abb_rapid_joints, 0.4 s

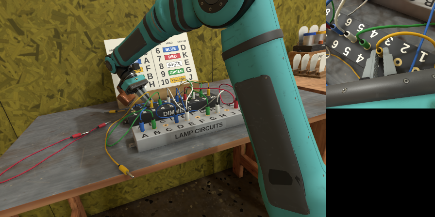R joints -9 15 94 -11 110 -16, 656 51 70, -59 -28 -76, -42 91 0, 12. Camera 4 355 312, 81 -46 -36, -53 -84 -11
MoveAbsJ [-8.8,15.4,93.9,-11.3,109.9,-16.2], vmax, fine, tool0;
g_MoveTo 11.7;

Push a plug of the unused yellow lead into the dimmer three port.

MoveAbsJ [-8.7,15.7,95.3,-11.2,108.1,-16.0], vmax, fine, tool0;
g_MoveTo 0.2;
